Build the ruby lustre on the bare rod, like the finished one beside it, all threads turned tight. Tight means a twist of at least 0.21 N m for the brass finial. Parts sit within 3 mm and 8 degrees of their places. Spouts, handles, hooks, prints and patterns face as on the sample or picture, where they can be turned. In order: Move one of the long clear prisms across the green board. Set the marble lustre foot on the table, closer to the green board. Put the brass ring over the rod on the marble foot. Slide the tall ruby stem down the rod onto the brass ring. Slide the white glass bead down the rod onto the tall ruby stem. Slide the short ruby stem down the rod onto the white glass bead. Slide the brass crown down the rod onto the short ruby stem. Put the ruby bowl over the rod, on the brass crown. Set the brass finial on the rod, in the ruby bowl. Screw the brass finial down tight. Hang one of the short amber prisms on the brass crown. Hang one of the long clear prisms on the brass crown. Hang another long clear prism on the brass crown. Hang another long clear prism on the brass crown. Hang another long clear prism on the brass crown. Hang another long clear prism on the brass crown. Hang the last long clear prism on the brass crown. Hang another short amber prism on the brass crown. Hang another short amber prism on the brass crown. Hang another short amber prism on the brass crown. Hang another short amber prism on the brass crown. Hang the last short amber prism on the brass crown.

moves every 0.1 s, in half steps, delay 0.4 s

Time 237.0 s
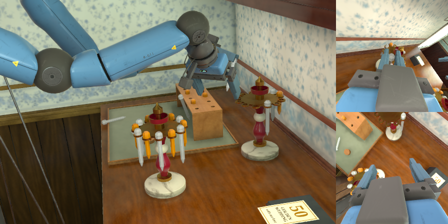C521 R529583500528584547586500450094e436547456 L554579577580529448457469415020e441577566

L520500480509508484500
L512508487506506491500
L505514493503504495500
L502514498502500498500
L500510500
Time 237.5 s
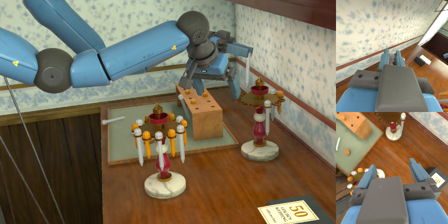C521 R529583500528584547586500450094e436547456 L564573568578519441441494420020e448573565

hold
hold
hold
hold
hold
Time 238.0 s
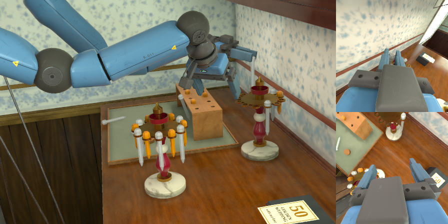C521 R529583500528584547586500450094e436547456 L566576566578517439438500421020e449572565

L498500500
L498504498
L498510498
L500518500
L500530500
L498540500
L498554500
L500564500
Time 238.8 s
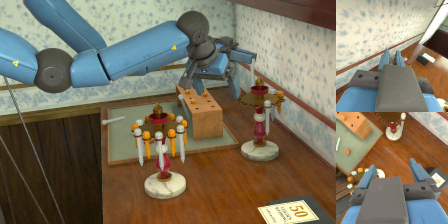C521 R529583500528584547586500450094e436547456 L565578566578517439439499421020e449572565

L500566500
L500560500
L500546500
L498532500
L498518500
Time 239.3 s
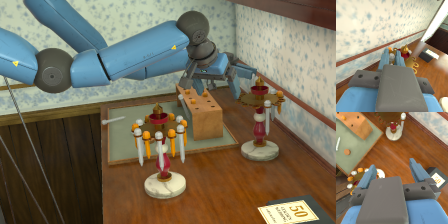C521 R529583500528584547586500450094e436547456 L565593566578516439438499421020e449572565

L500506500500500500510
L500500500500500500505
hold
hold
hold
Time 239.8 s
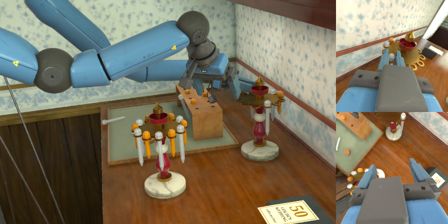C521 R529583500528584547586500450094e436547456 L565603566578516439439500421020e452570566

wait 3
L495498503
L487498509
L478496515498500502500
L471496520497500505500
L462498524494498509500
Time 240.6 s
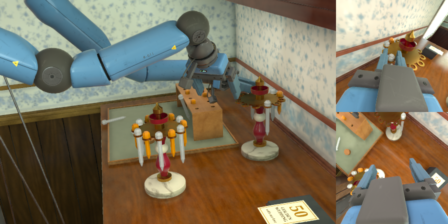C521 R529583500528584547586500450094e436547456 L565603566578516439438499421025e452570567

L454500526491494516511
L452506524486494521500
L453510522483492526500
L455512519483492528500
L455512519482490530500
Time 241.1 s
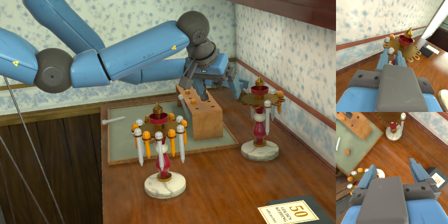C521 R529583500528584547586500450094e436547456 L558602572578519440440493420025e446573567

L457512519482488530500
L457514519481488528500
L457512519481488528500
L455512519481486528500
L457512517483486528500
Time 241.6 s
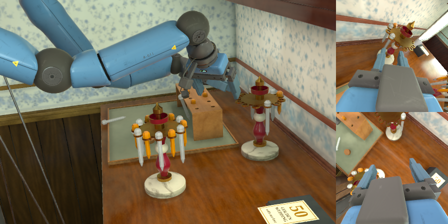C521 R529583500528584547586500450094e436547456 L545605578576530443453465419036e436579565

L459512519483484528500
L459512519481484528500
L459512519483482528500
L458512517483482528500
L458510517483482526500
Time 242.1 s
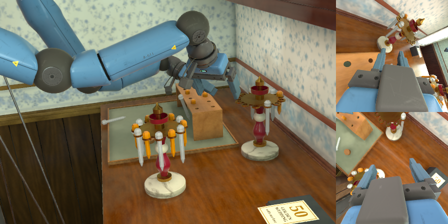C521 R529583500528584547586500450094e436547456 L533609583574541447476442422036e429583563

L459510519485480526500
L459512519485480526500
L459512519483478526500
L460512516485478526500
L460510516484478524500
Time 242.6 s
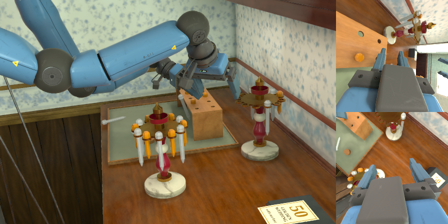C521 R529583500528584547586500450094e436547456 L521612588571552452507427432036e423585561

L460510516484478524500
L461510518484476524500
L463510518486476523500
L460512516486476523500
L461510518486474523500
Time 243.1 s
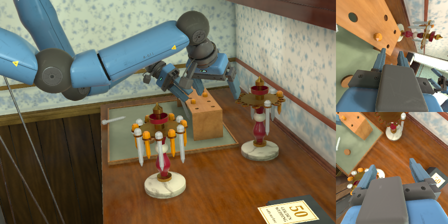C521 R529583500528584547586500450094e436547456 L510616593566562458539424449036e418587559

L462510516486474523500
L462510516488474521500
L462510516488474521500
L463510518488472521500
L463510518488472521500
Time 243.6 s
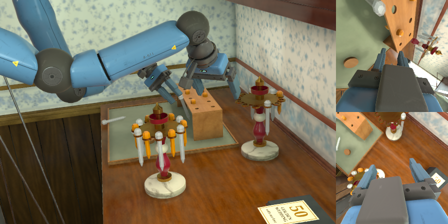C521 R529583500528584547586500450094e436547456 L499619598561571465565430472036e414588557

L462510516488472519500
L462508516488472519500
L462508516488472521500
L464510515490470520500
L464510515489470518500
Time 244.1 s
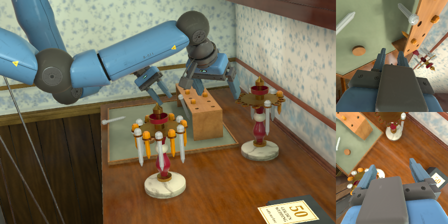C521 R529583500528584547586500450094e436547456 L489622603555579471582443499036e412588555

L462510516489470517500
L462508516491470518500
L464508515491468518500
L464508515491468516500
L464508515491468516500
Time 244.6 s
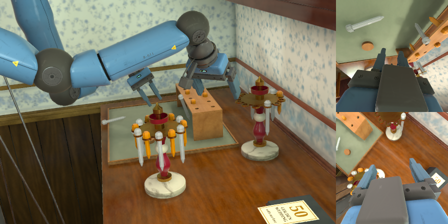C521 R529583500528584547586500450094e436547456 L478624607547585477587460529036e410589554

L464508515491468518500
L464510515493468516500
L464510515493468516500
L464508513493468516500
L466506515495468515500
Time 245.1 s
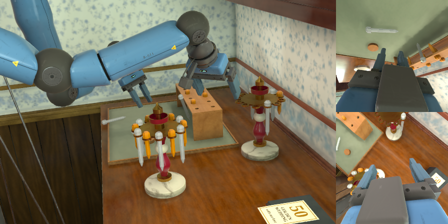C521 R529583500528584547586500450094e436547456 L468627612539590482578478558036e408589553

L464508515495468515500
L464508515495466513500
L466508513495466513500
L466508513495466515500
L464508515495466515500
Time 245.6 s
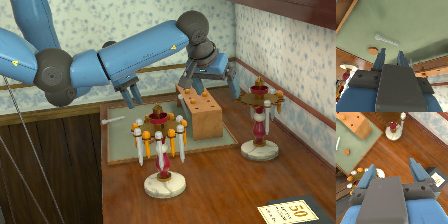C521 R529583500528584547586500450094e436547456 L458629616530595487558492581036e407589553

L466506515497466513500
L466506513497466513500
L464508513497466513500
L466508515498466513500
L466506515498466513500
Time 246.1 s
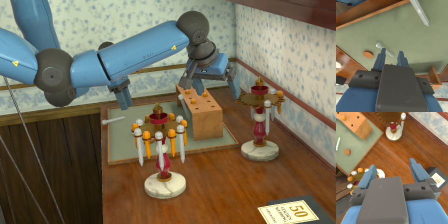C521 R529583500528584547586500450094e436547456 L449631620521597491529503596036e406589553

L466506513498466513500
L466508513498466513500
L466508513498466513500
L466506513498466513500
L466506513500466512500
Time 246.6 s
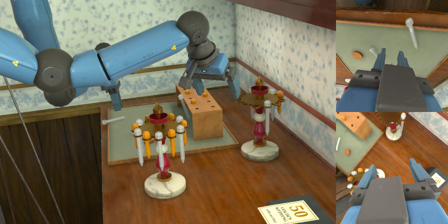C521 R529583500528584547586500450094e436547456 L439634624512599494495507600036e406589554

L468506513500466512500
L468506513500466512500
L468506513500466510500
L474504511502472508500
L479502508502478508500
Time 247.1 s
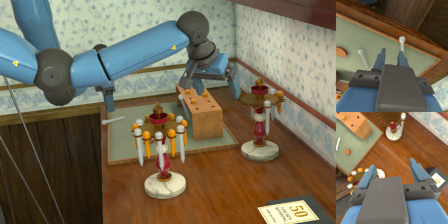C521 R529583500528584547586500450094e436547456 L430636628502600495462505592036e405589555

L485502505499484506500
L490502502501492504500
L496500501500498502500
hold
hold
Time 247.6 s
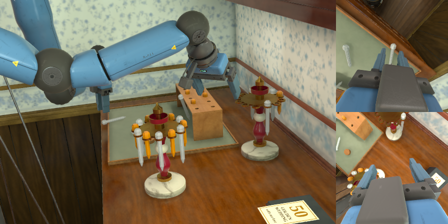C521 R529583500528584547586500450094e436547456 L423637631495600495438501579036e405588557

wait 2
L498510498
L497522496
L495536495
L493546495
L493544497
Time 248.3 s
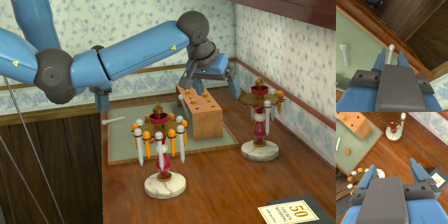C521 R529583500528584547586500450094e436547456 L422637631493600495437500577036e405588558

L496536499
L498524498
L498512498
hold
hold
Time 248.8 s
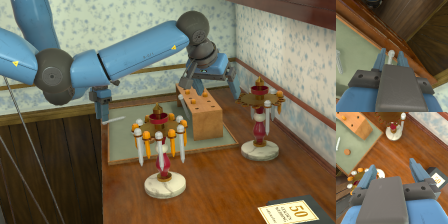C521 R529583500528584547586500450094e436547456 L420647630493600494437500577036e405589556

L500500500500500500471
hold
hold
L500498500
hold
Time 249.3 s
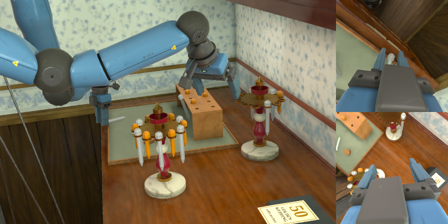C521 R529583500528584547586500450094e436547456 L420651630493600495437500577036e405589556

hold
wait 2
L500492500
L500484498
L504478497502504498500
L509472494501510496500
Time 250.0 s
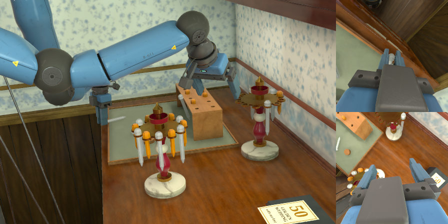C521 R529583500528584547586500450094e436547456 L420651630493600495437500577020e405589556

L514466491501516494500
L520466488500522492500
L527474484500528490500
L533480481502532489500
L534482479502534487500
